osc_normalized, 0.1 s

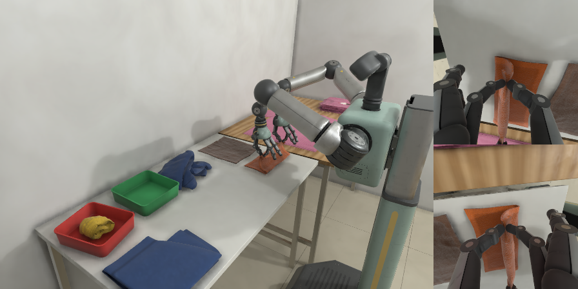R 496 -252 95, -15 0 -99, -99 3 15, 0, tips 0 -11 144, 23 78 145, 0 7 146, -23 86 142. L 501 -28 95, -15 1 -99, 99 -4 -15, 1, tips 0 11 145, 23 -77 145, 0 -8 147, -23 -87 141. Base. Camera -90 1233 764, 52 -75 -41, -82 -57 0

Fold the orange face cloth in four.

[0.058, -0.003, -0.046, 0.001, 0.009, 0.001, 1.00, 0.000, 0.000, 0.000, 0.000, 0.000, 0.000, 0.000, 0.000, 0.000, 0.000, 0.000, 0.000, 0.057, -0.001, -0.047, -0.001, 0.009, 0.000, 1.00, 0.000, 0.000, 0.000, 0.000, 0.000, 0.000, 0.000, 0.000, 0.000, 0.000, 0.000, 0.000, 0.000, 0.000, 0.000]
